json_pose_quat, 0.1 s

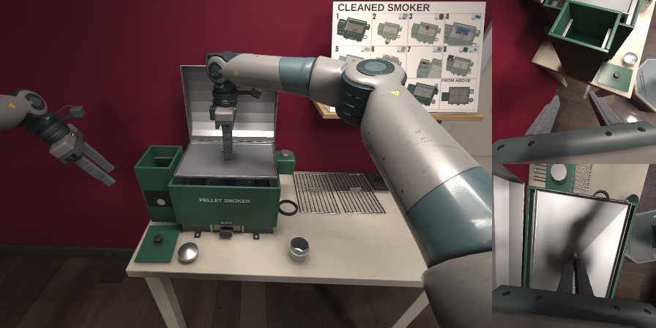R 737 -162 226, 0 0 -100, -94 34 0, 6. L 813 206 180, 7 -42 -91, -98 -17 0, 70. Base. Head -18 34. Camera 142 -27 607, 79 -26 -56, -31 -95 0
{"right": {"position": [0.737, -0.162, 0.226], "rotation": [0.001, 0.574, -0.819, -0.001], "gripper": 0.006}, "left": {"position": [0.813, 0.206, 0.180], "rotation": [0.140, 0.747, -0.628, 0.167], "gripper": 0.070}, "base": [0.000, 0.000, 0.000], "head": [-0.313, 0.594]}

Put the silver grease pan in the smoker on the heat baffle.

{"right": {"position": [0.738, -0.161, 0.213], "gripper": 0.000}, "left": {"rotation": [0.139, 0.747, -0.628, 0.167]}, "head": [-0.310, 0.594]}
